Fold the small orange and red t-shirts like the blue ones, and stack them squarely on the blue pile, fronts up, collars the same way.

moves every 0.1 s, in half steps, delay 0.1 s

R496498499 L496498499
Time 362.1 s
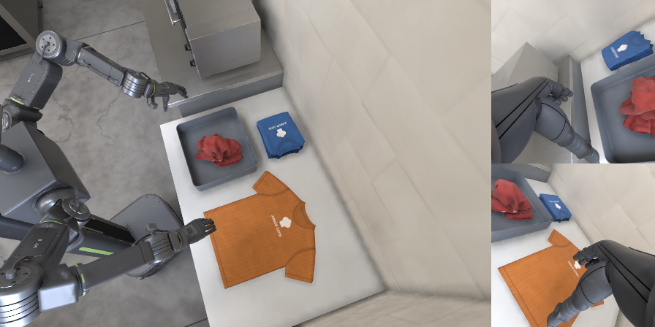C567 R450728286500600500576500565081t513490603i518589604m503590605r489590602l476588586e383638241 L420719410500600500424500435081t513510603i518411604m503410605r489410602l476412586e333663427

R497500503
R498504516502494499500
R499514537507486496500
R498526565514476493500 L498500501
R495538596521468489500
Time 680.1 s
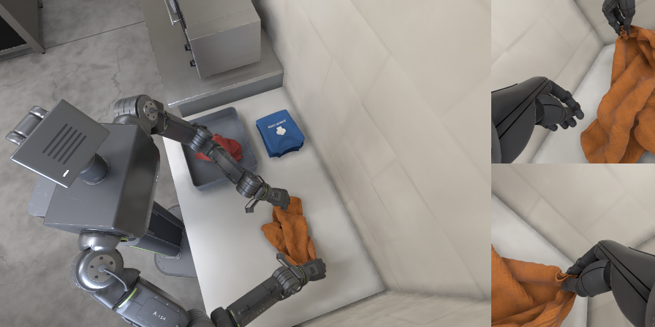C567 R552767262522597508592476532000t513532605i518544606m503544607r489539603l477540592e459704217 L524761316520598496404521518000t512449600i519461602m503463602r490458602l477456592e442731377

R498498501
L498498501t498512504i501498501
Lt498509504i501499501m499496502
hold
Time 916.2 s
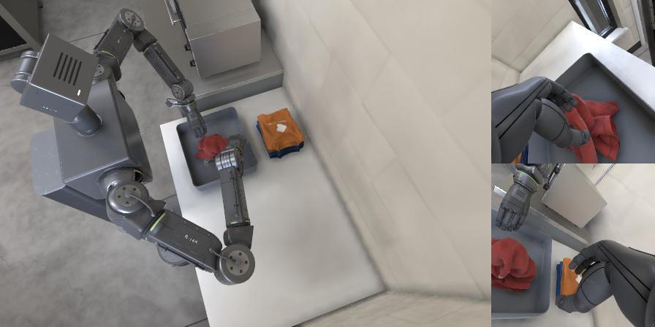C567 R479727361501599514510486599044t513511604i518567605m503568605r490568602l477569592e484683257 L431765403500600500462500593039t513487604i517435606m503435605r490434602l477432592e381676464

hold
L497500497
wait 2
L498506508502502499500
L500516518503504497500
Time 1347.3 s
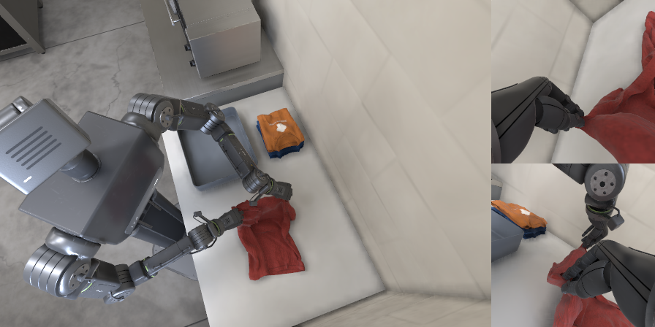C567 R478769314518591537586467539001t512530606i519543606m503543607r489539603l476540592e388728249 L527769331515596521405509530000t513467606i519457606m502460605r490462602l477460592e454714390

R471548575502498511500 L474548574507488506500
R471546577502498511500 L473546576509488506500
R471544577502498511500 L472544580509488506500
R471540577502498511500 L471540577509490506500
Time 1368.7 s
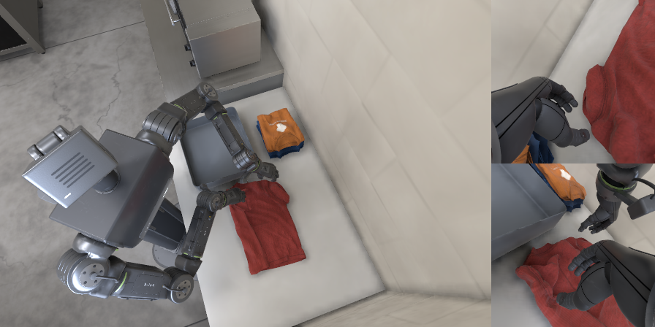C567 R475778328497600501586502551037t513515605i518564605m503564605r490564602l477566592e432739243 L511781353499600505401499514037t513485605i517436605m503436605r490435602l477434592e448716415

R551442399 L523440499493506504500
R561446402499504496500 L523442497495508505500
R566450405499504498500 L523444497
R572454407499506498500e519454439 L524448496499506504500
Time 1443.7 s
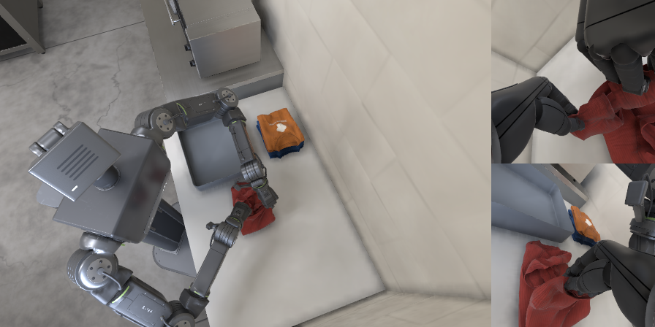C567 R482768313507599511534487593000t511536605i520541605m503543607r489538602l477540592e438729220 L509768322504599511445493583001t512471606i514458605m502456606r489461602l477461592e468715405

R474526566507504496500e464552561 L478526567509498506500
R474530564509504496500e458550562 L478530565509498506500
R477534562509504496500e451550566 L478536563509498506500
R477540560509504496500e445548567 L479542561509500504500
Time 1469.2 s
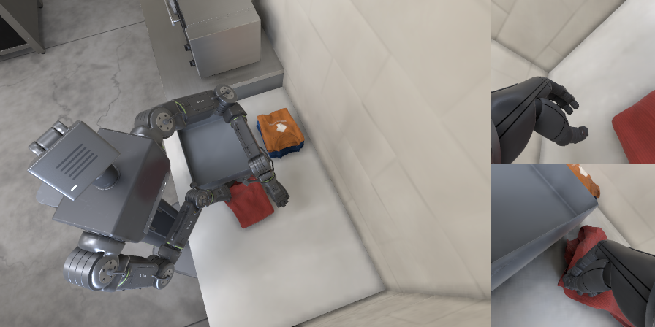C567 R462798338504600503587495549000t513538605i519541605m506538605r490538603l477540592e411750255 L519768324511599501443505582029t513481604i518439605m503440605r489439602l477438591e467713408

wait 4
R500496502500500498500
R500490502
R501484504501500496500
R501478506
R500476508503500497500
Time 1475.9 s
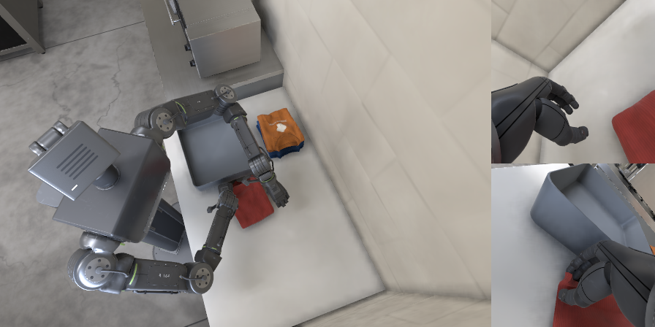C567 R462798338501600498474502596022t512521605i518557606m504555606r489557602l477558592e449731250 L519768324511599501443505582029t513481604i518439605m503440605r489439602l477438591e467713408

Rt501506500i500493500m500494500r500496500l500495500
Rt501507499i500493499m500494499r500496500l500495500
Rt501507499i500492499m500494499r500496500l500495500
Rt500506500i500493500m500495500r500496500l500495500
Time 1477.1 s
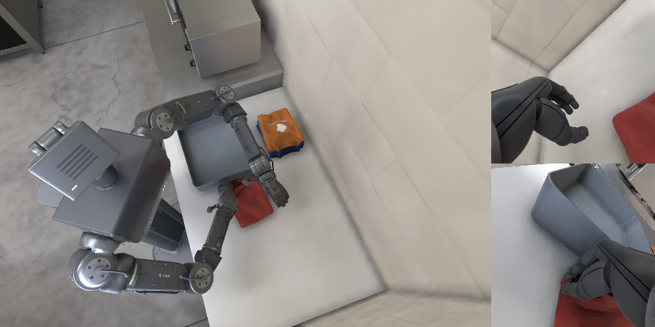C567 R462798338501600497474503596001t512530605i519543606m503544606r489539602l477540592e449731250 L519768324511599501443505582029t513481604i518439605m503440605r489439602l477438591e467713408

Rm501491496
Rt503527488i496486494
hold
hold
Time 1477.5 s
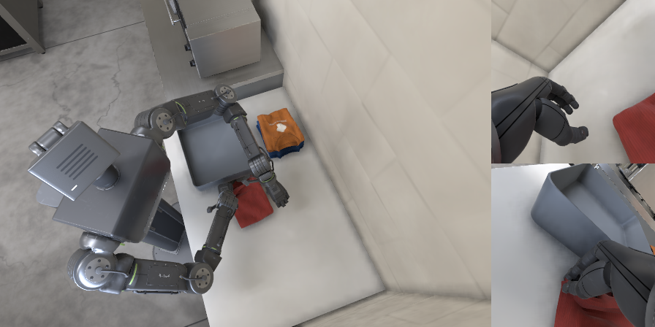C567 R462798338501600497474503596000t511531605i518543606m503544606r489539602l477540592e449731250 L519768324511599501443505582029t513481604i518439605m503440605r489439602l477438591e467713408

hold
Rt504528488
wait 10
R498498500
R500492502
R501482504502502500500t504527488
R501474506504502501500
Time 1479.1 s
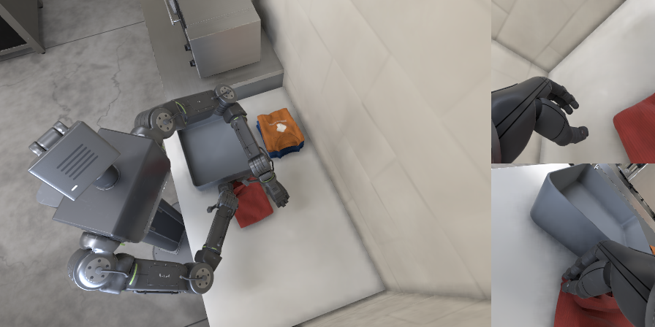C567 R462797338501600497474503597000t511531605i520542606m503544607r489539602l477540592e449731250 L519768324511599501443505582029t513481604i518439605m503440605r489439602l477438591e467713408

R502468507
R502466507504502501500
R502470507
R502476507
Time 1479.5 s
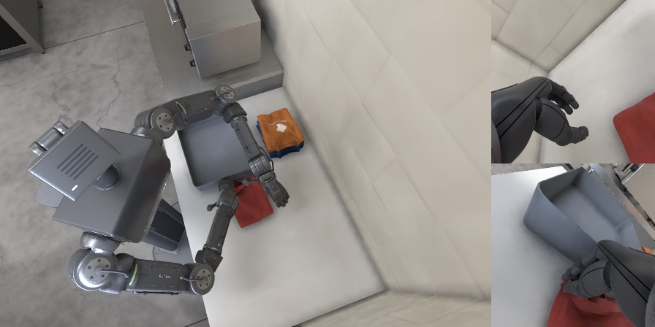C567 R463793340500600499475501597000t510532605i519541605m503544607r489539602l477540592e450730250 L519768324511599501443505582029t513481604i518439605m503440605r489439602l477438591e467713408

R501484502i497487494
hold
hold
R496498499m501490495
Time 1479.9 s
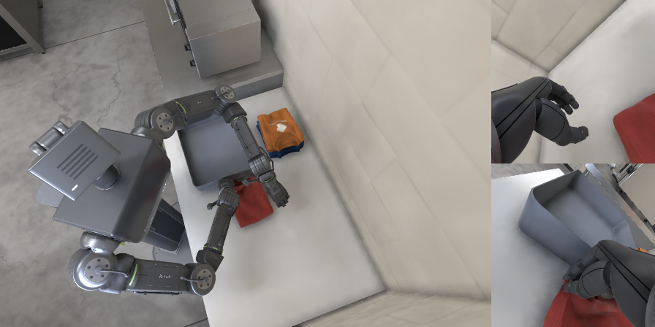C567 R463790340500600500475500597000t509533605i517542605m503544607r489539602l477540592e451729249 L519768324511599501443505582029t513481604i518439605m503440605r489439602l477438591e467713408

hold
hold
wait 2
R500498502
R503496505502502500500
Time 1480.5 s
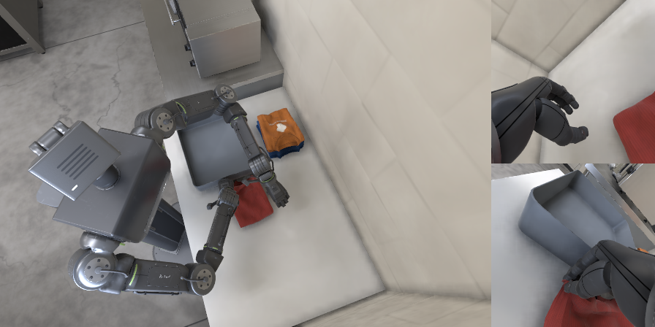C567 R463790340500600500475500597000t509533605i517542605m505544607r489539602l477540592e451729250 L519768324511599501443505582029t513481604i518439605m503440605r489439602l477438591e467713408

R506496508
R509494513500504498500
R513492514500504498500
R513492515500504498500
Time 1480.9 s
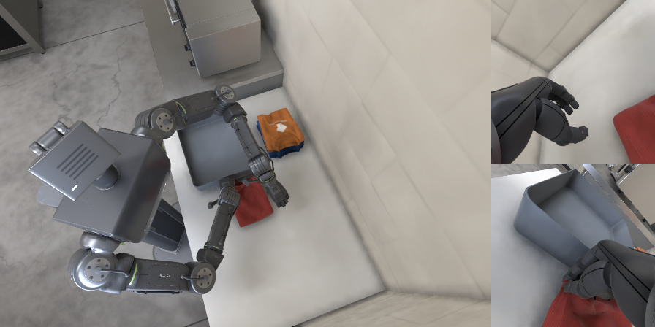C567 R464790342500600500476500597000t509533605i517542605m505544607r489539602l477540592e451729250 L519768324511599501443505582029t513481604i518439605m503440605r489439602l477438591e467713408

R515492516500504500500e495506519
R513492515500504500500e491510520
R513492515500504500500
R513492515500504498500
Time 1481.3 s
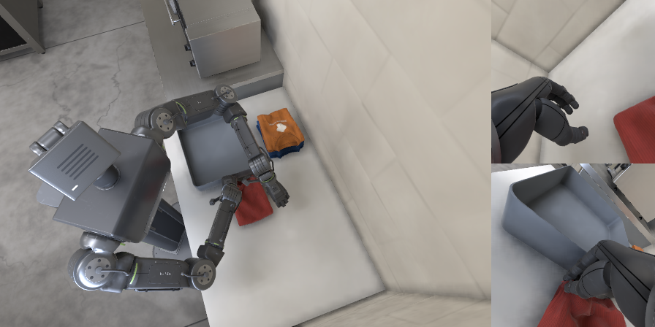C567 R467789345500600500479500598000t509533605i517542605m505544607r489539602l477540592e451730254 L519768324511599501443505582029t513481604i518439605m503440605r489439602l477438591e467713408

R511494513
R508494510500504500500
R505496505500502500500
hold
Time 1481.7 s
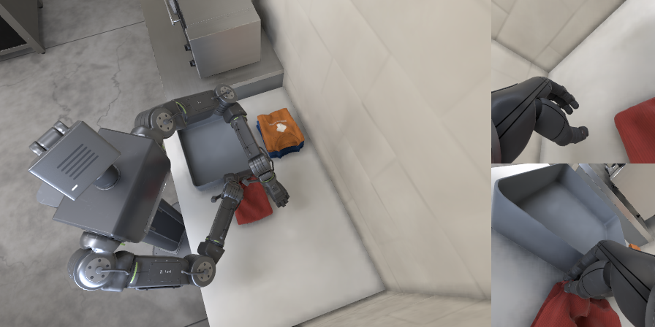C567 R469788347500600500480500598000t509533605i517542605m505544607r489539602l477540592e451730256 L519768324511599501443505582029t513481604i518439605m503440605r489439602l477438591e467713408

hold
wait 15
R495506497
R493512494
R492518492
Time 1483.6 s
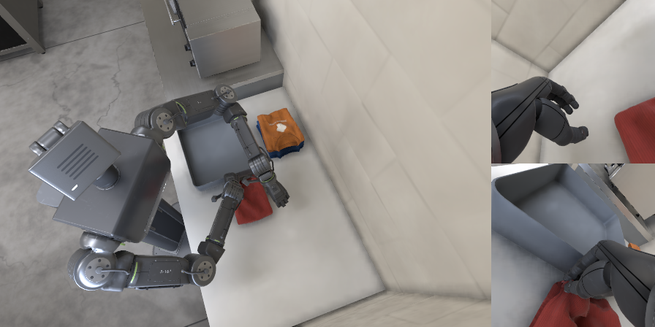C567 R469788347500600500481500598000t509533605i517542605m505544607r489539602l477540592e451730256 L519768324511599501443505582029t513481604i518439605m503440605r489439602l477438591e467713408

R492518490
R494514492
hold
hold
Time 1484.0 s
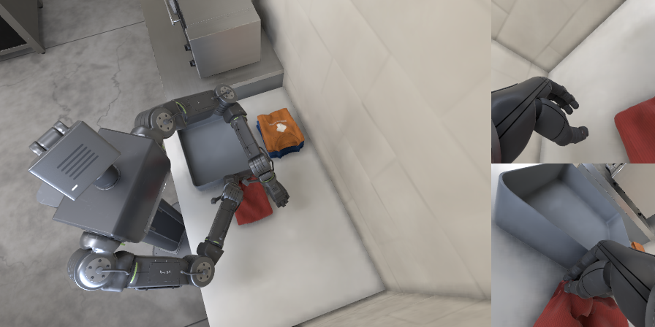C567 R468791346500600500481500598000t509533605i517542605m505544607r489539602l477540592e450731256 L519768324511599501443505582029t513481604i518439605m503440605r489439602l477438591e467713408

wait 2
Rm499490495
Rt506517493i500492496m499495496r500504500l499504501
Rt504501498i501507501m499505498r500510500l499512501
Rt504490500i501514500m500513499r500519501l499519501
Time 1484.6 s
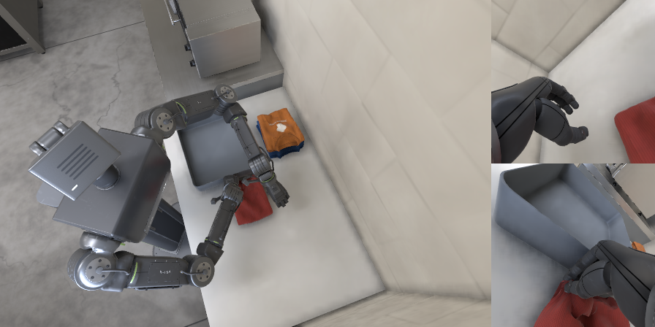C567 R468791346500600500481500598000t509533604i517543606m504545607r489541602l476542592e450731256 L519768324511599501443505582029t513481604i518439605m503440605r489439602l477438591e467713408

Rt504487500i500515500m500512499r500514500l500512499
Rt502488501m500510500r500509500l501505499
R498498500t500495500i500504499m500506499l501503499
Rt500499500m500504500
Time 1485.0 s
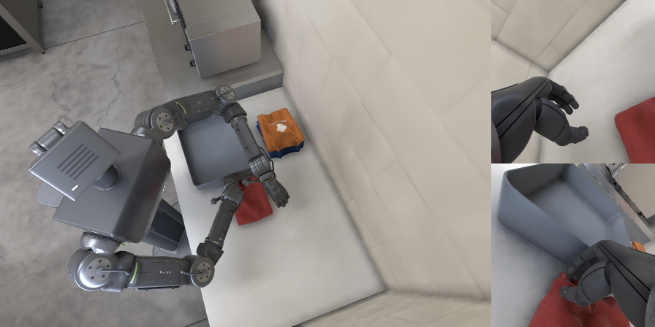C567 R468791345500600500481500598023t513521604i518558606m504557605r489557602l476556592e450731256 L519768324511599501443505582029t513481604i518439605m503440605r489439602l477438591e467713408

Ri500499500
hold
hold
R498494500m499500500
R498490500500502500500m500498500
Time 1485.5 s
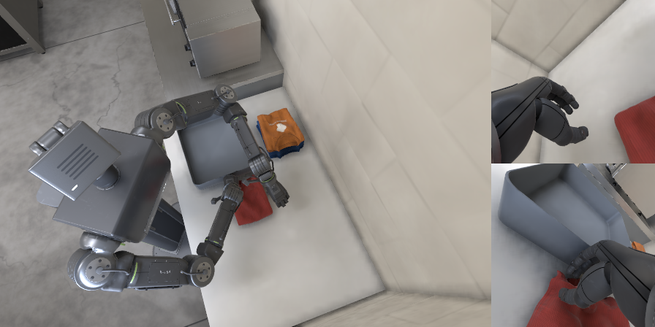C567 R468791346500600500481500598025t513521604i518557605m504560605r489558603l477559592e450731256 L519768324511599501443505582029t513481604i518439605m503440605r489439602l477438591e467713408

R499484498
R499478498500504500500m500498500
R499466498500506500500
R499456498500508500500
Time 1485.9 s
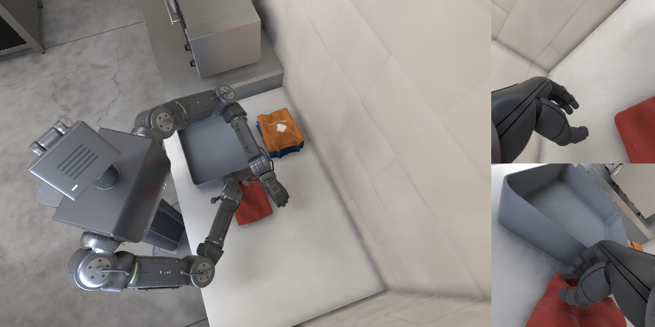C567 R468789346500600500482500598024t513521604i518557605m503558605r489558603l477559592e450731255 L519768324511599501443505582029t513481604i518439605m503440605r489439602l477438591e467713408

R499446498500508500500
R499444498500510500500
R499456498
hold
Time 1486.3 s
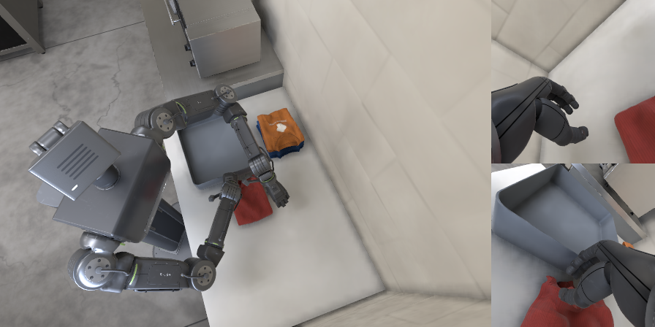C567 R468782345500600500486500599023t513521604i518557605m503557605r489558603l477559592e452729253 L519768324511599501443505582029t513481604i518439605m503440605r489439602l477438591e467713408

hold
hold
hold
R501492488502504499500t500497500i500504500m500503500r500503500l500503500 L497502497501500502500t500503500i500497500m500497500r500497500l500496500
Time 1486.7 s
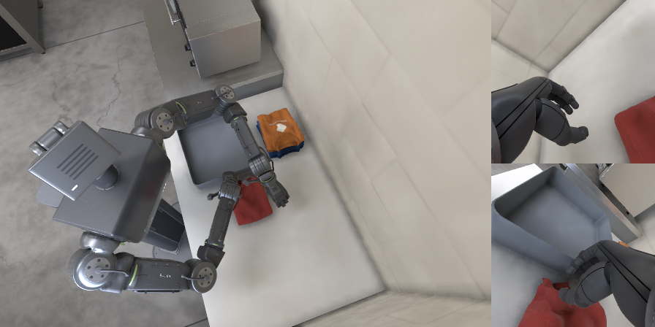C567 R469779345500600500488500599023t513521604i518557605m503557605r489558603l477559592e452728252 L519768324511599501443505582029t513481604i518439605m503440605r489439602l477438591e467713408

R507486473502508499500t500491500i500509500m500509500r500509500l500509500 L495508495501500504500t500509500i500492500m500491500r500491500l501493500
R514478450505516497500t500488500i500512500m500512500r500512500l500512500 L492514490500500508500t500509500i500491500m500491500r500491500l500491500
R523474431507522496500 L489520487497502512500i500494500
R528476420510526494500 L485524484497502514500t500503500
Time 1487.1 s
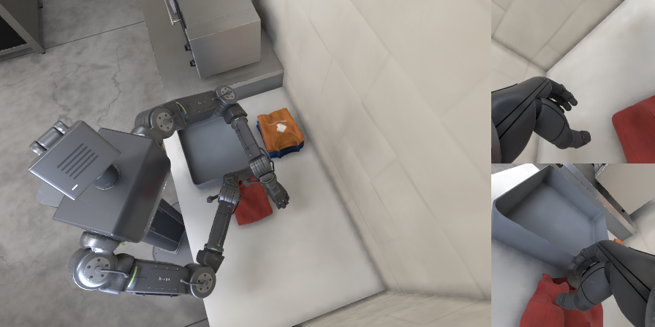C567 R470777341501600501493499600042t513512604i518567605m503567605r489568603l477570592e452728248 L518769324508600501443503582045t513489604i518431605m503431605r489431602l477430592e467714407

R529480414510528494500 L485528484499502514500
R530490413507526496500 L483530484502502509500
R532498413505522497500 L482530481505502503500
R534510413504520499500 L480530481508502500500
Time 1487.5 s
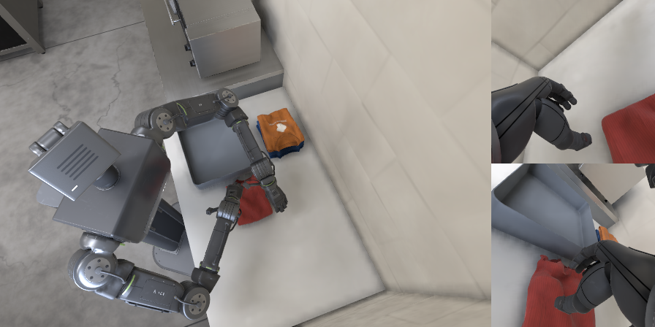C567 R476774327505600506508493599048t513509604i518570605m503570605r489570603l477572592e447729232 L516774321501600501444500583048t513491604i518430605m503430605r489430602l477429591e468716404

R534518413502518499500 L478532480511502497500
R533528417502516499500 L478532480511502497500
R532534421502514499500 L480530481512502495500
R526536434502512500500 L481524483509500496500
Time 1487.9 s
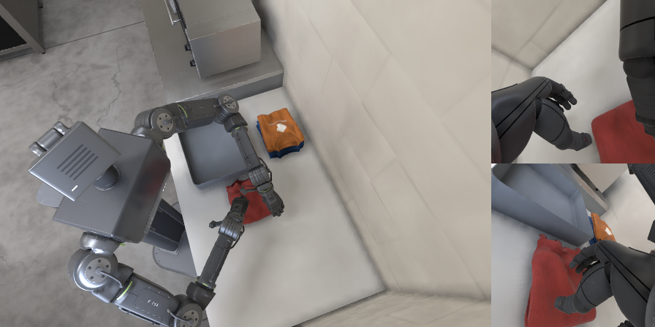C567 R481777315506600507516492598048t513509604i518570605m503570605r489570603l477572592e443728225 L513779319503600506445496583048t513491604i518430605m503430605r489430602l477429591e468719402

R521532449502510500500 L484518488507500496500
R512522468 L489512493505500497500
hold
hold
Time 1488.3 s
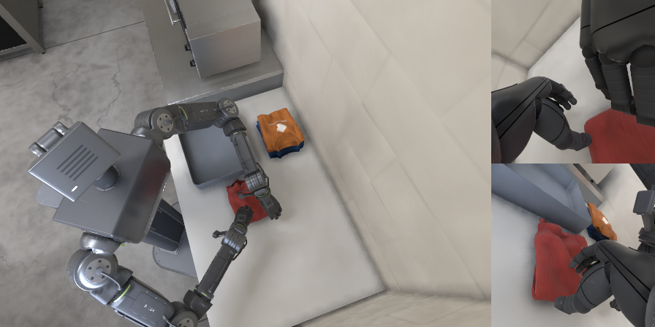C567 R484782308505600508521491597048t513509604i518570605m503570605r489570603l477572592e440728220 L511782317504599510445494583048t513491604i518430605m503430605r489430602l477429591e467722399

hold
hold
R498506500 L496506499502500500500
R498514500502500499500 L496514499505500503500
R498526501507500498500 L496526499509500506500
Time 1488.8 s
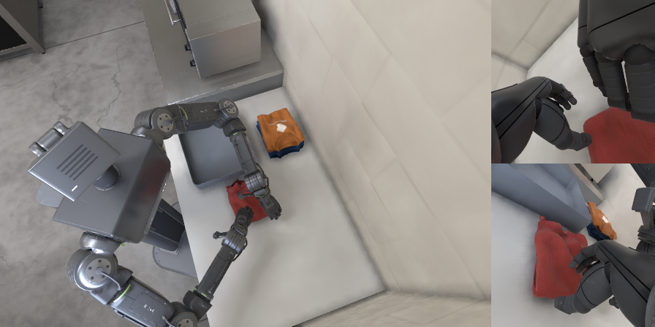C567 R484783307506600508522491597048t513509604i518570605m503570605r489570603l477572592e440728219 L511783317505599511445494583048t513491604i518430605m503430605r489430602l477429591e467722399

R496536501509500498500 L496534499511498507500
R496542501511500498500 L496540499513498507500
R496544499509500498500 L496544499511498507500
R498544500507500498500 L496546499
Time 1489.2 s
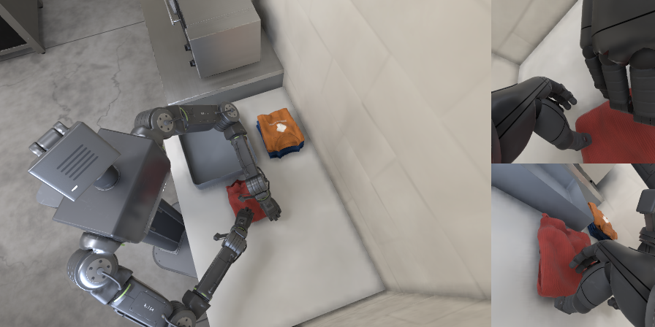C567 R484788308506599512521487597048t513509604i518570605m503570605r489570603l477572592e438729220 L511788317501599516444487582048t513491604i518430605m503430605r489430602l477429591e468724396

R498544500 L498544500505500503500
R498538500e502506511 L498538500
R498530500 L498530500
R498518500 L498518500
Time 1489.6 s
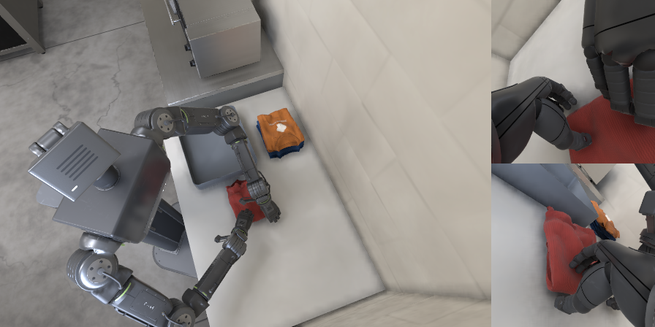C567 R484795308507599515521484596048t513509604i518570605m503570605r489570603l477572592e437731222 L511795317499598519445483582048t513491604i518430605m503430605r489430602l477429591e468726393

hold
hold
hold
R498500500t500504500i500497500m500497500r500497500l500498500 Lt500496500i500503500m500503500r500503500l500504500
Rt500506500i500495500m500495500r500495500l500496500 L498502500t500494500i500505500m500505500r500505500l500506500
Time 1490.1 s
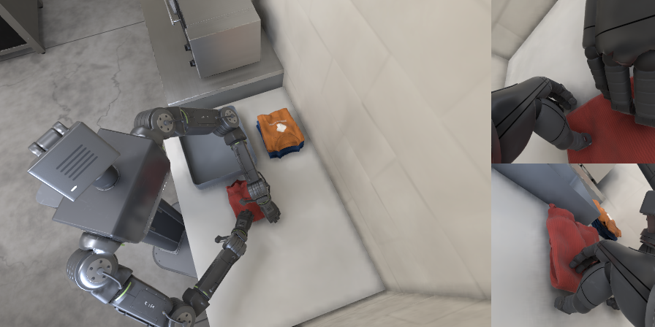C567 R484797308507599515521484596048t513509604i518570605m503570605r489570603l477572592e437731222 L511796317499598519445483582048t512491604i517431605m503430605r489430602l477429591e468727392

Rt500506500i500495500r500495500l500496500 Lm500505500r500505500l500506500
R498500500t500505500i500495500m500495500r500495500l500496500 Lt500495500i500505500m500505500r500505500l500506500
Rt500504500i500495500m500495500r500494500l500496500 Lt500496500i500505500m500505500r500505500l500506500
Rt500503500i500495500m500495500r500494500l500496500 Lt500496500m500505500r500505500l500506500
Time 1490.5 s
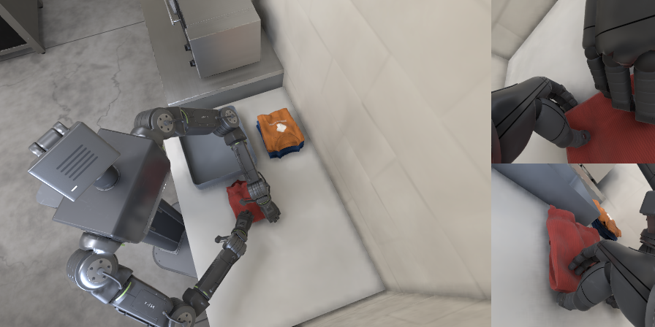C567 R484797308507599515521484596036t513516604i518564605m503564605r489564603l477566592e437731222 L511797317499598519445483582037t513486605i517436605m503437605r489436602l477437591e468727392

Rt500503500i500495500m500495500r500494499l500496500 Lt500496500i500504500m500505500r500505500l500505500
Rt500504500i500495500m500495500r500494500l500496500 Lt500495500i500504500m500505500r500505500l500505500
Ri500494500m500495500r500494500l500496500 Lt500495500i500504500m500505500r500505500l500505500
Rt500504500i500494500m500495500r500495500l500496500 Lt500495500i500504501m500505500r500505500l500505500
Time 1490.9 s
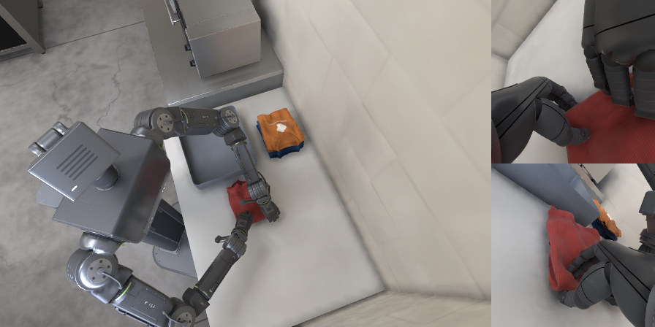C567 R484797308507599515521484596027t513519604i518559606m503559605r489556602l477561592e437731222 L511797317499598519445483582029t513483605i517441605m503443605r489443602l477443591e468727392

Rt500504500i500494500m500495500r500494500l500495500 Lt500494500i500504501m500505500r500505500l500505500
Rt500504500i500493500m500495500r500494500l500495500 Lt500493500i500505500m500505500r500505500l500505500
Rt500504500i500492499m500494500r500494500l500494500 Lt499493500i500507500m500506500r500505500l500505500
Rt500504500i500492499m501494500r500493499l500494500 Lt499492499i500507499m500506499r500505500l501505500
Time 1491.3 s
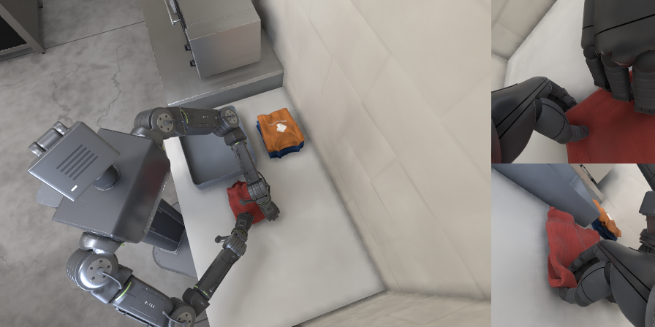C567 R484797308507599515521484596019t513523605i518554606m503555606r489551603l477556592e437731222 L511797317499598519445483582021t513480605i517445606m503448606r489448602l476449592e468727392

Rt500505500i500492499m501494499r501493499l500494500 Lt499491499i500507500m500506500r500505500l501505500
Rt500505500i500493499m500493499r501493499l500494500 Lt499495499i500506500m500506500r500505500l500505500
Rt500506499i500492499m500494499r500494500l500494500 Li500506500m500506500r500505500l500505500
Rt500507500i500492499m500494500r500494500l500494500 Li500508499m500507499r500505500l500505500
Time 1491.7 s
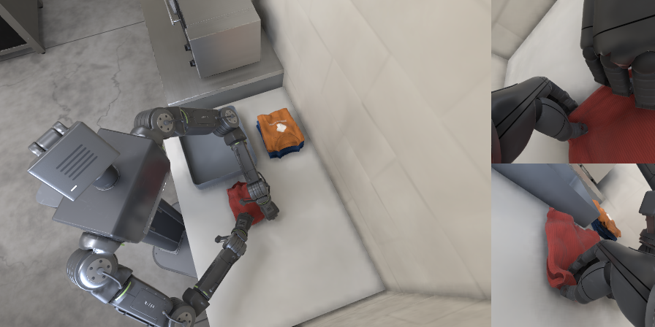C567 R484796308508599515521484596009t512526605i518548606m503548606r489543603l477548592e437731222 L510797317498598519445483582011t513478605i517453606m503454606r489455602l477456592e468727392

Rt501508499i499494499m500494499l500494500 Li500508498m500507499r500506500
Rt501503499i499498499m500493499l500495499 Lt500490498i500505498m500503498
Rt501508498i499495498m500497498 Lt501480495i499508497m501505497
Rt502516495i499491496m501495497 Lt502472491i499512495m501506496
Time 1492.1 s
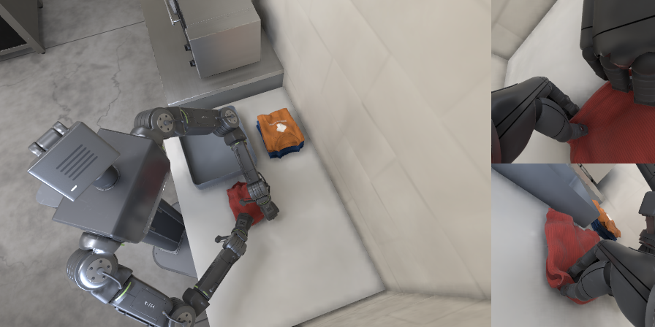C567 R484796308508599515521484596007t512526606i518545606m503546607r489541604l476541592e437731222 L510797317498598519445483582008t513479605i518458605m503459606r489461603l477460592e468727392

Rt503525491i499488495m501494496 Lt502471489i499513494m501507496
Rt504530488i499486494m501492496 Lt502472489
Lt502472489m500508496
Rr502494497
Rm500493497
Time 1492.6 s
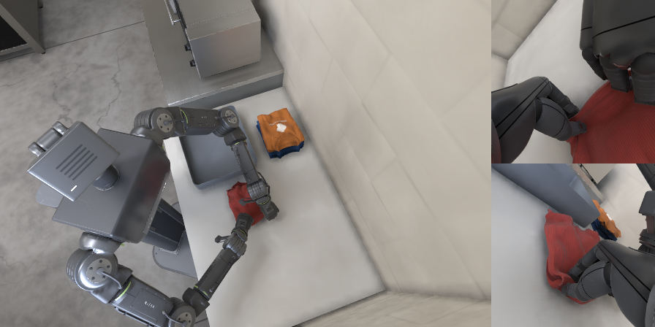C567 R484796308508599515521484596003t511528605i517543605m504544605r489541604l477540591e437731222 L510797317498598519445483582004t512475605i517459605m504459605r489461603l477460592e468727392

Lt503471489i499513494
R498504500
Ri500486494
L500504500i497514493m503509496
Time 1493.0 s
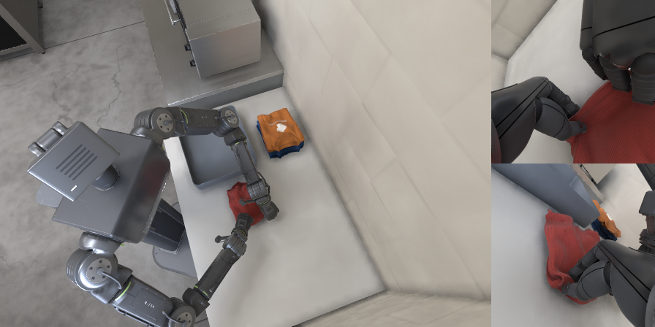C567 R484796308508599515521484596003t511528605i516543605m503544605r490540603l477540591e437731223 L510797317498598519445483582004t513475605i520458605m502459606r489461603l477460592e468727392

R497504497 L500504500t502471489
hold
R497506497 Li499516493
hold
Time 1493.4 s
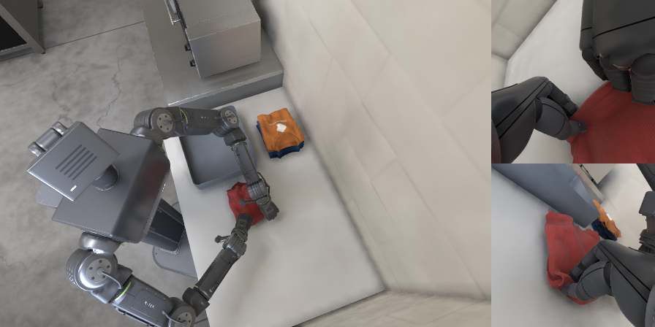C567 R484796308508599515521484596003t511528605i515543605m503544605r490540603l477540591e437731223 L510797317499598519445483582004t513474605i517457606m503459606r489461603l477460592e468727391

hold
L501504502
hold
R499506498 L501506502
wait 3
R499508498
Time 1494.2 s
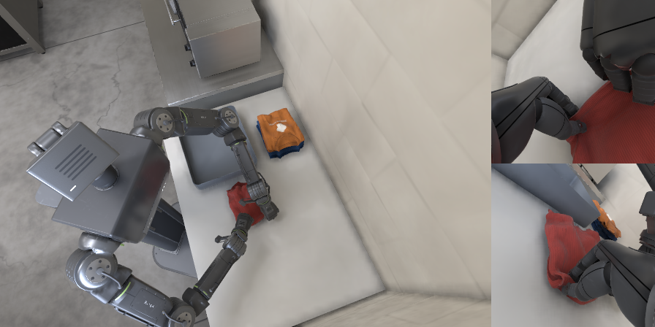C567 R484797308508599515521484596003t511528605i515543605m503543605r490540603l477540591e437731223 L510797317498598519445483582004t513475605i517458605m503459606r489461603l477460592e468727391

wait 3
R499500498 L500500502499500498500
R498494500498500501500 L499492504497500497500
R498482500495502503500 L499482504493500494500
R496472501493502502500 L501470506491500494500
R495462503493502502500 L499462506489502493500
